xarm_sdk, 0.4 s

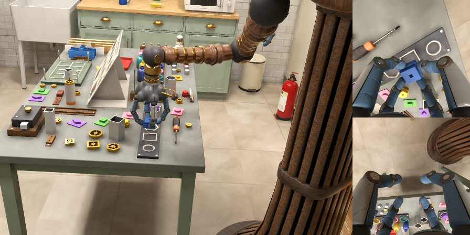R 524 -302 307, 0 0 -100, 0 100 0, 69, tips 0 -45 179, 44 0 179, 0 44 179, -44 0 179. L 443 414 94, 1 1 -100, -91 41 -1, 46, tips 0 32 178, 33 0 178, 0 -33 177, -32 0 178. Base. Camera -680 1238 872, 67 -57 -48, -62 -78 6
right.set_servo_cartesian([524.5, -301.8, 307.4, 180.0, -0.1, -180.0])
right.set_gripper_position(301)
right.move_thumb(0.0, -44.5, 179.2)
right.move_index(44.4, 0.0, 178.8)
right.move_middle(0.0, 44.3, 178.7)
right.move_ring(-44.3, 0.0, 178.8)
left.set_servo_cartesian([443.4, 414.2, 94.1, -179.6, 0.6, -114.1])
left.set_gripper_position(198)
left.move_thumb(0.0, 32.2, 177.9)
left.move_index(33.0, 0.0, 177.7)
left.move_middle(-0.3, -33.0, 177.4)
left.move_ring(-32.3, 0.1, 178.0)
base.move(0.0, 0.0, 0.0)

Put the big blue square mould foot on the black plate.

right.set_servo_cartesian([525.5, -301.3, 307.4, 180.0, 0.0, -180.0])
right.set_gripper_position(300)
right.move_thumb(0.0, -44.5, 179.3)
right.move_index(44.5, 0.0, 179.1)
right.move_middle(0.0, 45.0, 179.0)
right.move_ring(-45.0, 0.0, 179.1)
left.set_servo_cartesian([440.4, 410.4, 72.5, -179.8, 0.2, -114.1])
left.set_gripper_position(133)
left.move_thumb(0.0, 19.8, 172.5)
left.move_index(14.8, 1.4, 169.1)
left.move_middle(0.5, -15.2, 169.9)
left.move_ring(-13.5, -0.9, 169.0)
